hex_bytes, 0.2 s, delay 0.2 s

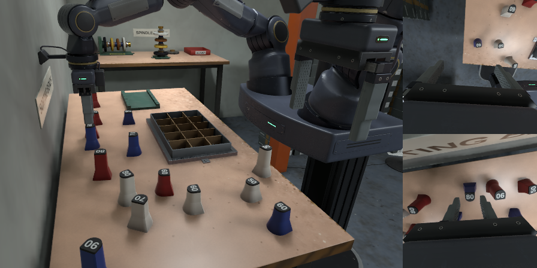R -269 274 699, 0 100 0, -29 0 96, 43. L 178 135 387, 0 100 0, -35 0 94, 110. Base. Camera 364, 2 41 91, 100 -5 0

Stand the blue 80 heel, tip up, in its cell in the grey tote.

80480088F7FE7FE8319CF800800800800800800000800800800
